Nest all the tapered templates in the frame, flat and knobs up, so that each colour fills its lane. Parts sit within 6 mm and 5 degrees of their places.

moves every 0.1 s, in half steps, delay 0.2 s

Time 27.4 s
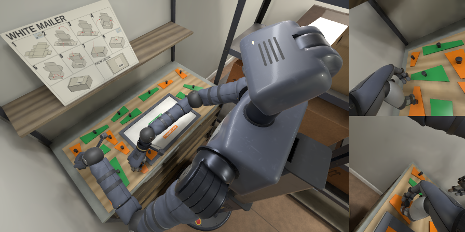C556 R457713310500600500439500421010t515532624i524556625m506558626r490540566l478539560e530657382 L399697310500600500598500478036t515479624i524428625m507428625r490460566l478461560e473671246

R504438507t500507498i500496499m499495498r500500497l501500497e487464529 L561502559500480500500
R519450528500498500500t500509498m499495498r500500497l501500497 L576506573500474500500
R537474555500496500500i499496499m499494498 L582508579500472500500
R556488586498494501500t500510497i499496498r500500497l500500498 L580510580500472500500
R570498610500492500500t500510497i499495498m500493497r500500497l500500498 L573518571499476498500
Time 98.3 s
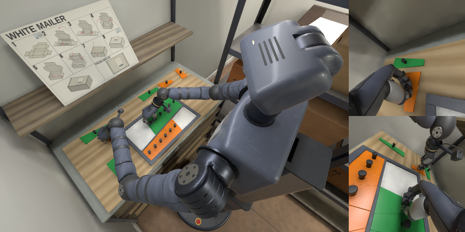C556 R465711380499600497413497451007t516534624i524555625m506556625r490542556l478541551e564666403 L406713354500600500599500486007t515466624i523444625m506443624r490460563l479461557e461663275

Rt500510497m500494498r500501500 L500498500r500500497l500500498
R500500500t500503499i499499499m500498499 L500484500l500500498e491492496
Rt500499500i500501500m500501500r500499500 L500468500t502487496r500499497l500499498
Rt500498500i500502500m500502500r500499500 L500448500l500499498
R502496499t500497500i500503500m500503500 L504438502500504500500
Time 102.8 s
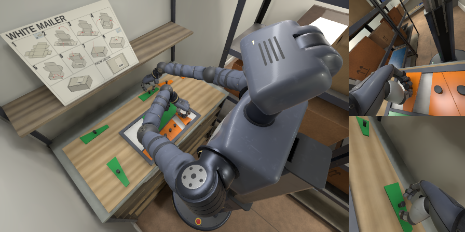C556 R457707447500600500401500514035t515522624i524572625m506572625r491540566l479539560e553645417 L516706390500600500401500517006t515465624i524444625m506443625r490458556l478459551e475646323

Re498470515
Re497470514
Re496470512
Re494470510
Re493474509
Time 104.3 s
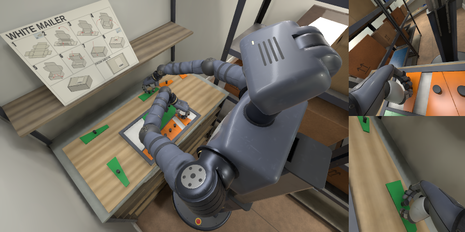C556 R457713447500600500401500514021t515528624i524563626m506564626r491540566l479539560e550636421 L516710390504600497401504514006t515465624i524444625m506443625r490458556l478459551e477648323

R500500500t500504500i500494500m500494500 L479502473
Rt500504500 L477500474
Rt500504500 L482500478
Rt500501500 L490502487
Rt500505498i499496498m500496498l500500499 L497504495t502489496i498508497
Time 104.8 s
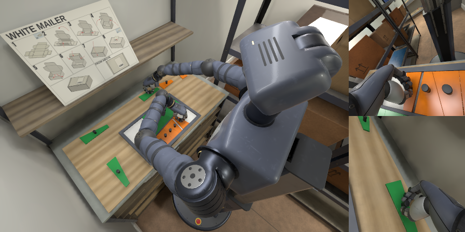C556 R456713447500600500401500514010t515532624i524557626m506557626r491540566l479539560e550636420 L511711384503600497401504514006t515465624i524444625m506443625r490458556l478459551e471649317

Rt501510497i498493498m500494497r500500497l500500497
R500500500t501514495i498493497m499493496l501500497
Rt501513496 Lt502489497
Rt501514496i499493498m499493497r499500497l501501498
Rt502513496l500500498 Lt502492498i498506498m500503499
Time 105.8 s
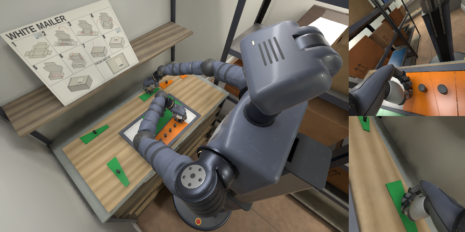C556 R457713447500600500401500514006t515533624i524555626m506555625r490541559l479540554e550636420 L511712383503600497401504514010t515467624i524443625m506442625r490458556l478459551e471650317

L500474500t500512500i500486500m500486500r500500503l500501502e480470505
Rm500494498r500501499l500501499 L497456499t500510500m500488500r500501504l500502505e477470500
L492446498500496500500t500506500r500500505l500501504e475476494
L471458494500482500500t500502500r500500504e465484477
L443476490498466501500r500500503l500500502
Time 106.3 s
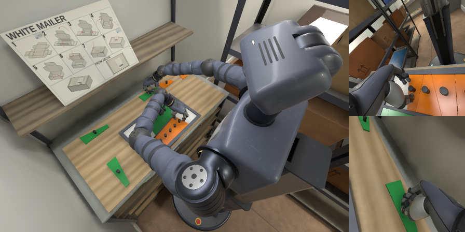C556 R457713447500600500401500514007t515533624i524555626m506555625r490542556l478541552e550636420 L510703383503600497401503513035t515478624i524429625m506428625r490458560l478460555e466643316

L412490485498450501500
Rt501511496i498494497m500495497r499501499l500500499 L388496480499438503500r500500502
Rt501511497 L379500477499430503500l501500502
Ri499495498 L377500478499428503500
Rt501513496i499494498 L378500479499430503500r500501501
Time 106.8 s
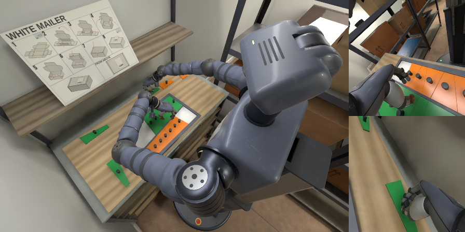C556 R457713447500600500401500514007t515533624i523555625m506555625r490543556l478542551e550636420 L485699379502600498407501464036t515479624i524428625m506428625r490458564l478460557e452642297

R500496500 L378500479499430503500l500500501
R500484500t501513496 L378500479499430503500r500501501l500501501
R500468500m500494498 L378500479499430503500r500501501
R502448499 L378500479501430502500
R502438492500504500500e521456527 L380500478501430502500
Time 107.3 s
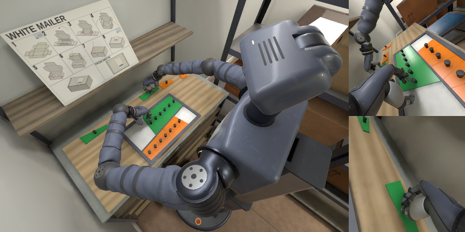C556 R456710447500600500401500514007t515534624i524555625m506555625r490543556l478542551e551634422 L451699374502600498450499413036t515479624i524428625m506428625r490459565l478461559e444640278

R500450472500516500500e517456525 L382500477499430503500
R498474445499528498500e515478514 L385500480499432503500
R497490425499538498500e511508503 L398500482499440503500
R496496419500544500500t501511497e507532491 L412500485499450503500
R495498417500546500500e493544481 L420500487499454503500
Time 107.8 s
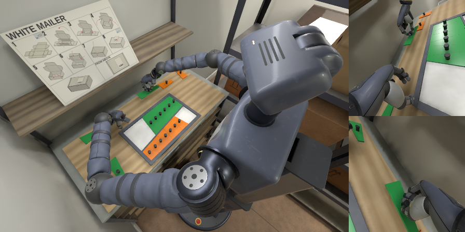C556 R456700437501600500405501532007t515534624i524555625m506555626r490543556l478542551e556628427 L419700368502600499512499401036t515479624i524428625m506428625r490460566l478461560e442638270

R494500401500556500500e471540471 L408500487501446502500
R494498380500566500500e448536456 L389500482501436502500
R493498367501572502500e428536438 L385504480499434503500
R492498365500574500500e412534419 L393510480499438503500
R494502364499572498500t500511497i499494498m500495497e403524404 L422524486501454502500
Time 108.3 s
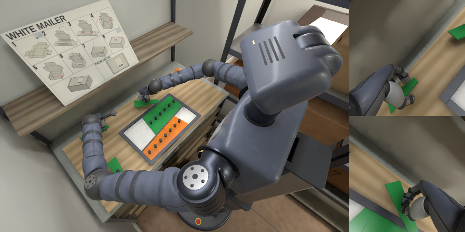C556 R455699407499600500437500577007t515533624i524555625m506555626r490543556l478542551e546639417 L392700364501600500562499421036t515479624i524428625m506428625r490460566l478461560e442636275

R495502366501572497500e406518389 L455532494501472502500
R497506369501570497500e413512377 L481530500498488501500
R497510374501566497500t501510497i498495498e420492378 L496520500
R496520404502550499500e442488399 L502510499
R497528441500532500500e470502427 L502504499501500502500
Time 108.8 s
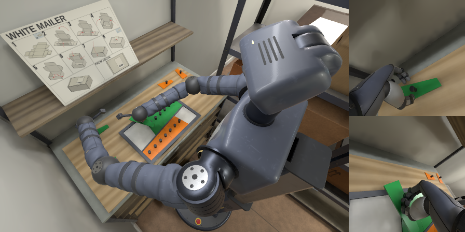C556 R453701372500600500498500600007t514533624i524554625m507556625r490543556l478542551e522642387 L380706362501600500579499438036t515479624i524428625m506428625r490460566l478461560e445637285

R501526474499516498500
R501518495
R501510502498500501500t502511497i499494498
hold
hold
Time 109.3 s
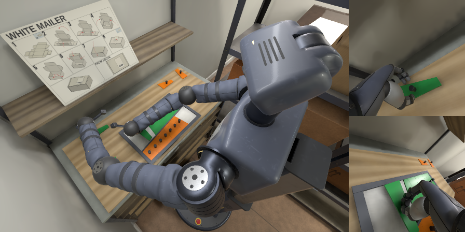C556 R453706364500600500513500599007t515533624i524555625m507556625r490543556l478542551e518643377 L380707362500600500579500438036t515479624i524428625m506428625r490460566l478461560e445638284

R498504501504506502500 L502510499t500498500i500502500m500502500
R500510504505510504500 L502522499t500495500i500505500m500505500
R501516502505506504500 L500526500
R501518502 L498522501t500496500i500505500m500505500
R504516502 L501516502t500497500i500505500m500505500
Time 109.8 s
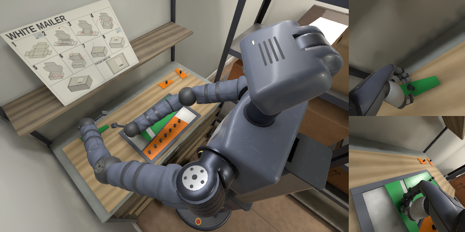C556 R452708364498600503518498598007t515534624i524555625m507556625r490543556l478542551e518644375 L380711362500600500579500438028t515475624i524432625m506432625r490460566l478461560e446639286

R507510508 L502508499t500497500i500505500m500505500
R516504519 L500502500t500496500i500505500m500505500
R521502527 Lt500496500i500505500m500505500
R521502527 L501500502t500496500i500505500m500505500
R518500522 Lt500496500i500505500m500505500
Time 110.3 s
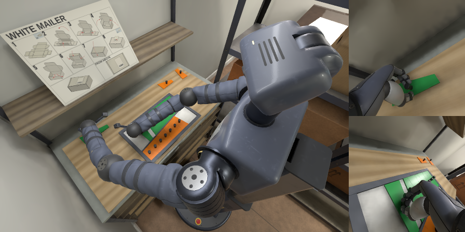C556 R455711368497600503518498598007t515534624i524555625m507556625r490543556l478542551e521647379 L380713362500600500579500438016t515470624i524439626m506439625r490460566l478461560e447640288

R512500512 Lt500496500m500503500
R505502504 Lt500496500
Lt500496499i499503499m500502499
Lt501491497i498505498m500505498r500500497l501499498
Lt501487495i498507497m499507496
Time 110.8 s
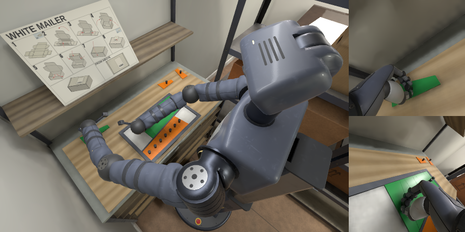C556 R458712371497600503518498598007t515534624i524555625m507556625r490543556l478542551e523647383 L380713362500600500579500438009t515467625i524443626m506443626r490460566l478461560e447640288

Rt501510497i498495498m499495498 Lr500500497l501499497
Rt501507498i499496499m499497499 Lt501486496i499508498m499507497r500500497
Rt500502499i500499499m500499499 Lr500500497l500500498
Rt500499500i500501500m501501500 Lr500500497l500500498
Rt500498500i500502500m501502500 Lr500500497l500500498
R500496500t500497500i500503500m500503500 L500496500
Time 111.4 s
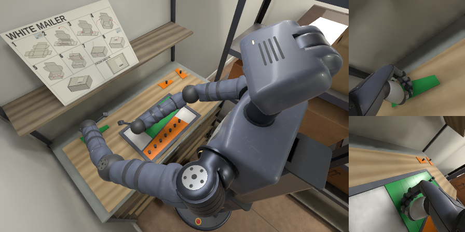C556 R458711371497600503518498598008t515533624i524555626m506556625r490543556l478542551e523647383 L380713362500600500579500438006t515466624i524445626m505444625r490460561l479460556e447640288

R500486500t500496500i500504500m500504500 L500484500t501489496i498506497m500506497r500499497l500499498
R500474500t500489500i500515500m500513500r500498504l501499504e496486512 L500468500t501490497m500506498l500499498
R501456502t500491500m500513500r500499504l500499503e495478519 L502448499500498500500i499505498m500505498l500499498
R502446508500498500500i499510500r500498507l501498505 L507436500500496500500t502488496i499506498m500506497r499499499
R508458530500490500500l500499503 L525448499499484498500t502487496l500499499
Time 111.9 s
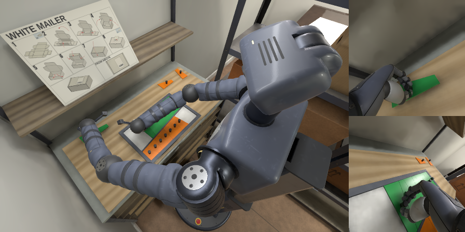C556 R458708371497600503518498598026t515525624i524566626m507566625r490542558l478541553e522645385 L380709362500600500579500439006t515466624i524444625m506444625r490459557l478459552e445638284

R518476557500478500500r500500504 L549472496499468498500r500498499
R527490591499468498500r500500502l501500502 L577490496500448500500i498507497
R533496613499460498500r500500502l501500502e569472608 L596498496500434500500e504514491
R536500623499454498500r500500502e581466608 L605500493500428500500
R536500623501454497500r500500502l500500502e591466597 L608498494499426498500t501487496m500507497
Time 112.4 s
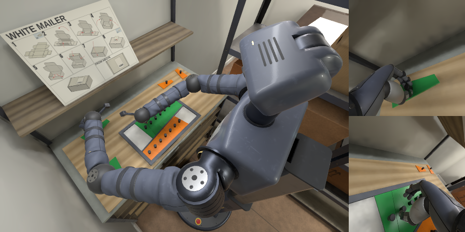C556 R462700386498600502499498600037t515521624i523572626m507572625r490541564l478539557e533640405 L393700361500600500594500465006t515465624i524444625m506444625r490457556l478458551e443638277

R536498623502454499500e597466584 L609500491499424498500
R535498621500454500500e600464573 L607500492497424499500
R535500621499454498500e597462561 L608502494497424499500
R535502621499454498500e594464549 L609504495498426497500
R533498618500456500500 L603508497500434496500e517494555
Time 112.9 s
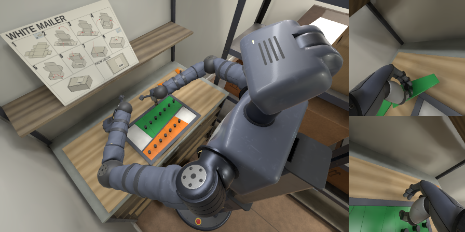C556 R472699420499600502456498590037t515521624i523572626m507572625r490541566l478539559e559630427 L421699358499600501594500535006t515465624i524444625m506444625r490457556l478458551e450646288

R531498610500458500500 L592512494498440497500e491446555
R531500610499458498500 L567518491497450499500e493450546
R533502613499456498500 L543528493496466498500e508488530
R529502606500460500500 L525528499498482497500e512508516
R524506591500466500500 L511518498
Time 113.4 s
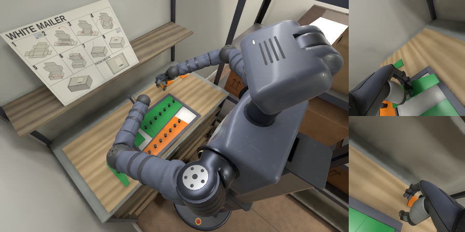C556 R482700452500600500423500564037t515521624i523572626m507572625r490541566l478539559e577621434 L444702357499600500562501578006t515465624i524444625m506444625r490457556l478458551e452641300

R519508575500470500500 L502510499
R516520554501478502500 L499506498
R511530533501486502500 L500502500
R505528516500492500500
R500520504
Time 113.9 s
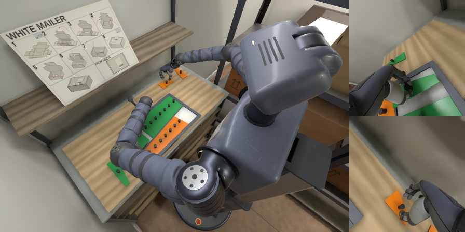C556 R487703473500600500409500541037t515521624i523572626m507572625r490541566l478539559e576624433 L446706356500600500558500581006t515465624i524444625m506444625r490457556l478458551e453643300

R499510498
hold
hold
R502512499t500503500i500496500m500496500 L497504499499504498500
R501524502t500505500i500494500m500495500 L496510498495506496500
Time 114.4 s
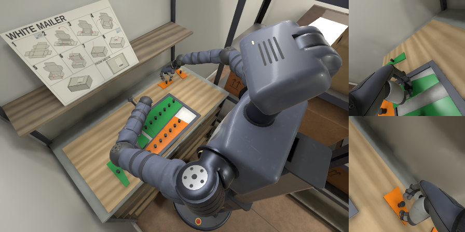C556 R488707474500600500408500539037t515521624i523572626m507572625r490541566l478539559e575626433 L446706357500600500558500581006t515465624i524444625m506444625r490457556l478458551e453642300

R500526500i500494500m500495500 L497516499495504496500
R500522500t500504500i500494500m500495500 L500518500496502498500
R499516498t500503500i500494500m500495500 L502514503
R500508500t500503500i500494500m500495500 L506510506
Rt500504501i500493500m500495500 L513506513
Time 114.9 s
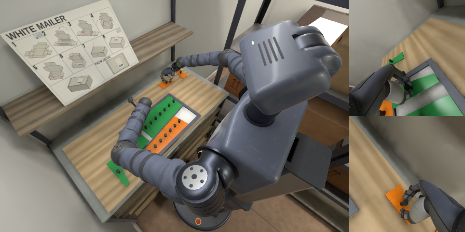C556 R488713474500600500408500539024t515526624i523564626m507566625r490541566l478539559e573630431 L446710356502600496561501579006t515465624i524444625m506444625r490457556l478458551e455643302

Rt500504501m500495500 L517502520t500487496
Rt500505500m500495500 L518500522
Rt500507499i500498499 L515500517
Rt500505499i500498499m500499499 L508502509
Rt501509497i499494498m499497498r500500498l501500499 L504502502
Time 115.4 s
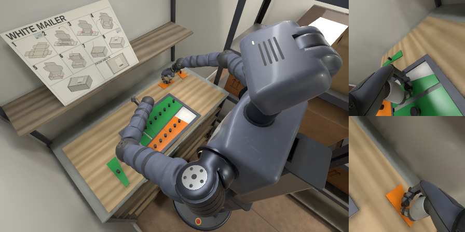C556 R488713474500600500408500539011t515532625i524557626m507558626r490541566l478539559e573630431 L450711361502600496561502580006t515465624i524444625m506444625r490457556l478458551e458644307

R499500498t501513496i499491498m499494497r500500497l501500497
Rt502514495i498491497m499493497
Rt502511497i498493498r500500497l501500497
Rr500500497
R502496499t501509497i499495498m500496498l501501498 Lt500490497i499505498m500506497
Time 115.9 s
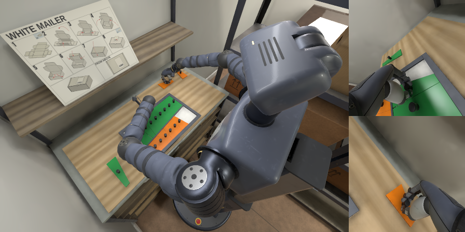C556 R488713474500600500408500539006t515535624i524554625m506557625r490540564l479539557e573631431 L450711362502600496561501580006t515465624i524444625m506444625r490457556l478458551e459645307

R502484499r500500497l500500498 Lt500497499i500502499m500502499
R500468500m500497499l500500498 Lt500501500i500499500m500499500
R500448500r500501497l500500498 L502498499t500502500i500498500m500498500
R503436493500502500500 L500496500t500503500i500497500m500497500
R514450473499514498500 L500488500t500504500i500496500m500496500
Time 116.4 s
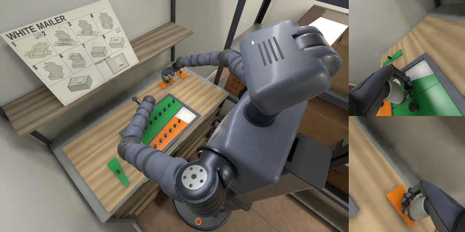C556 R488709474500600500408500539007t515534624i524555625m506557625r490540560l479540553e575627433 L450711362502600496561501579009t515467624i524443625m506443626r490457556l478458551e459645307

R526474450499526498500m500495498r500501498l500501499e548472511 L500476500t500512500i499486500m500486500r500502504l501502502
R532490432500534500500e556500504 L501466497t500510500r500501504l500501503
R536496423500542500500t502511497i498493498l500501499e556526497 L501460497r500502507l500502505e482470497
R539498416500546500500t502513496i498492497m500494497r500501499l500501499e547532493 L499460494i500497500e475458497
R545498403500554500500e533526492 L488468472r499500504e467464476
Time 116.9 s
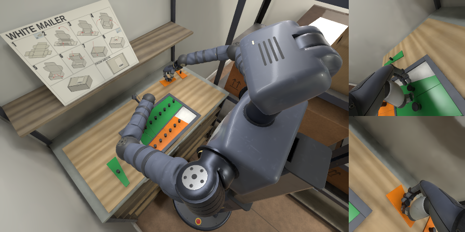C556 R494700462501600500418500557007t515534624i524555625m506557625r490542557l478541552e589623434 L450706361502600496561501580034t515478624i523429625m506429626r490459559l478459554e456641306

R551500386500562500500e515526491 L479480445502500499500r500500502l501500502e459472450
R555498377500566500500e497530490 L469490416503498501500r500500502e447458427
R555498374500566500500e478536490 L460496394l500500502e445452412
R556500376499566498500e458540488 L457500386500498500500r500500501l500500502e455464397
R556504378499566498500e445546482 L459500385500498500500e467478389
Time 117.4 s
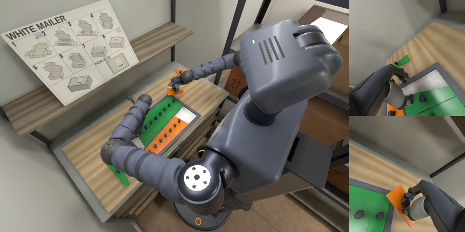C556 R507699433499600500461499592006t515534624i524554625m506557625r490543556l478542551e592632432 L445699348501600498560501580036t515479624i523428625m506427626r490459565l479460558e444630291

R556510383499564498500e441558472 L457500386501498502500e476482386
R551516390498558497500e437550472 L458502387501498502500e486480387
R537524417498542497500e440524482 L462506393503498501500e496482395
R521530450498524497500e454506490 L466512404e503486407
R511528479498512497500e475502494 L476524433500498500500
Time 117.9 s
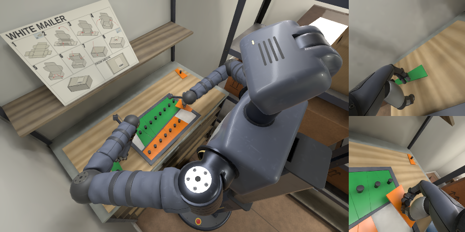C556 R520701405498600500514500599006t515534624i524554625m506557625r490543556l478542551e581642427 L434700319500600499559500581036t515479624i523428625m506427626r490459566l479461559e438625267

R504520495 L486532464
L495528487
L499518498
hold
R499500498 L500502500
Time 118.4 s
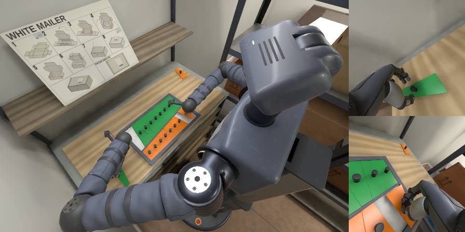C556 R523706398500600500525500597006t515534624i524554625m506557625r490543556l478542551e575644426 L428706303501600500558499581036t515479624i523428625m506427626r490459566l479461559e439625252

hold
hold
R499506503504498502500 L501512502t500496500i500504500m500505500
R499512503506496506500 L500522500i500505500
R498516501 L500526500t500496500i500505500m500506500
